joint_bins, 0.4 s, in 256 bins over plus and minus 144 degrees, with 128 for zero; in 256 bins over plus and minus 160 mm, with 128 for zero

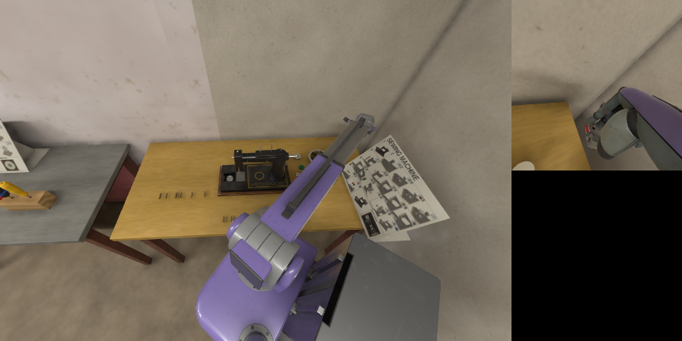R joints 95 84 281 -7 -39 11, -32 -895 936, -1 -14 -99, -21 -97 14, 12, tips 15 33 122, 24 61 123, 6 60 123, -8 29 65, -17 31 57. Torso joints 697. Base. Head -55 53. Camera -4 107 1669, 34 -49 -80, -82 -57 0

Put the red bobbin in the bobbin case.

128 128 126 128 128 128 0 128 128 128 128 128 128 128 128 128 128 128 128 128 128 128 128 137 167 128 128 128
